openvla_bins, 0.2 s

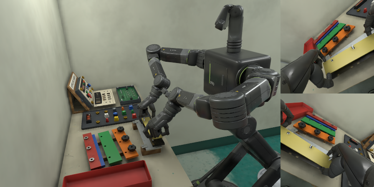R 39 147 1149, 10 97 22, -98 14 -17, 27, tips 15 19 124, 15 77 126, 6 44 69, -10 40 61, -21 39 55. L 78 205 967, 7 92 39, 98 -14 17, 27, tips 16 -19 107, 16 -76 108, 6 -45 62, -10 -43 56, -22 -42 51. Base. Camera 637, -7 -92 -38

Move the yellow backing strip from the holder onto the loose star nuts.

128 126 127 128 128 128 31 128 128 128 128 128 128 128 128 126 128 128 127 128 128 128 128 128 128 128 128 128 31 128 128 128 128 128 128 128 128 128 128 128 128 128 128 128 128 128 128
